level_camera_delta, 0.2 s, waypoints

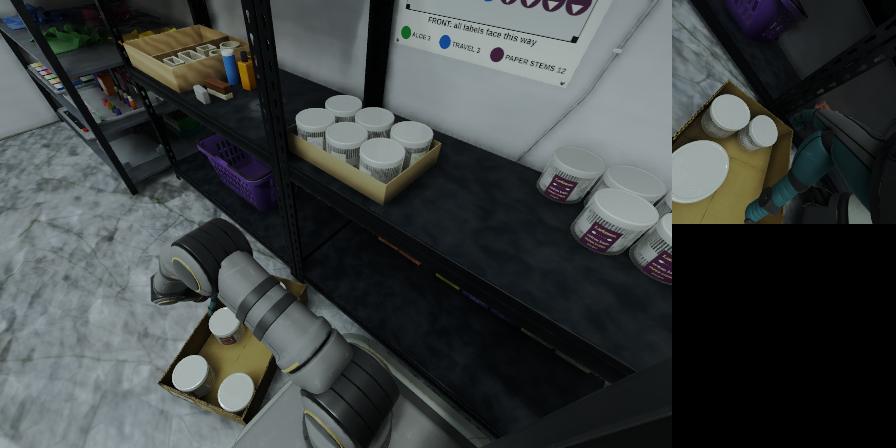R -295 767 445, 8 100 -4, 59 -1 81, 81, tips 13 -24 96, 17 102 96, 3 103 97. Base. Head -48 47. Camera 988, 0 73 69, 100 0 0

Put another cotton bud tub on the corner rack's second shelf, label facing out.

R455555496504485508500t500500500m500499500 E500500
